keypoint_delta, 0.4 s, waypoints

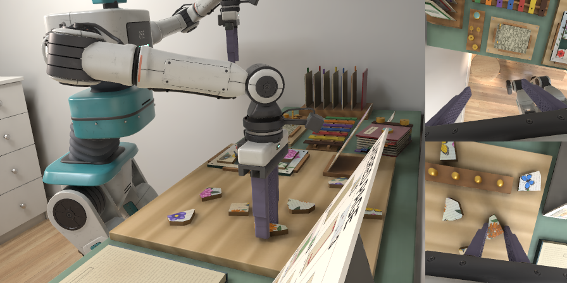R 73 367 650, 0 100 0, -44 0 -90, 40. L 65 149 1451, 0 100 0, -15 0 -99, 128. Base. Camera 1203, -2 30 96, 100 7 0

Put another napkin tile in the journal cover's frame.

R500473524499499491503500511
